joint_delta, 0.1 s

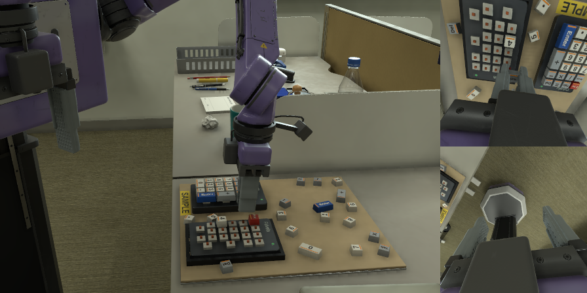R joints 152 47 47 124 -26 -93 85, 387 -175 271, 0 0 -100, 0 -100 0, 94. L joints 124 32 35 110 -48 -59 -72, 450 170 66, -6 -4 -100, -63 78 1, 17. Torso joints 689. Base. Camera 794 -404 466, -52 75 -40, 82 57 -1

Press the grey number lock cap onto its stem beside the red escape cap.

L494477509499500517521498 B500500500
